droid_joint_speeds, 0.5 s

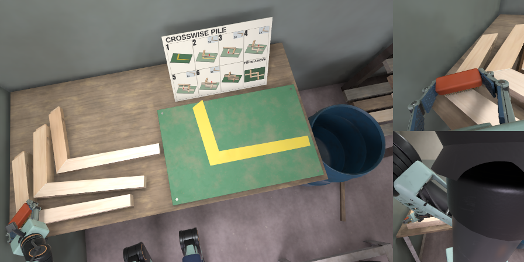R joints -88 41 -47 132 -21 -39 -137, 435 408 70, 58 55 -60, 69 -73 0, 95. Torso joints 230. Base. Camera 291 -235 1061, 28 -6 -96, -26 -96 -2

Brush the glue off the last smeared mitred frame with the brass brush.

[-0.20, 0.02, 0.00, -0.03, 0.18, 0.11, -0.01, 0.38, 0.000, 0.000, 0.000, 0.000]
